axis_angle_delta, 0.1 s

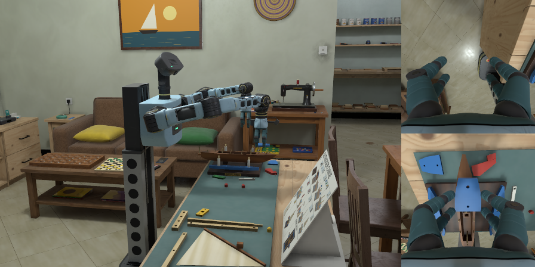R 557 -4 149, 0 0 -100, -1 -100 0, 43, tips 19 -30 130, 19 30 131, -19 33 131, -19 -33 131. L 439 396 161, 0 0 -100, 1 -100 0, 74, tips 19 45 131, 19 -45 131, -19 -45 131, -19 45 131. Base. Camera 694 -2080 687, -21 95 -23, 98 21 -2

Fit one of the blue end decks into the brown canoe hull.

right position: -0.2 0.5 -1.4; rotation: 0.69 0.57 0.44 0.3; gripper: 4.0; thumb: 0.0 0.1 0.0; index: 0.0 -0.3 0.0; middle: 0.0 -0.7 -0.1; ring: 0.0 0.7 -0.1
left position: 0.0 0.0 0.0; rotation: 0.97 0.26 0.03 0.1; gripper: 7.4; thumb: 0.0 0.0 0.1; index: 0.0 0.0 0.0; middle: 0.0 -0.1 0.0; ring: 0.0 0.0 0.0
base: 0.0 0.0 0.0
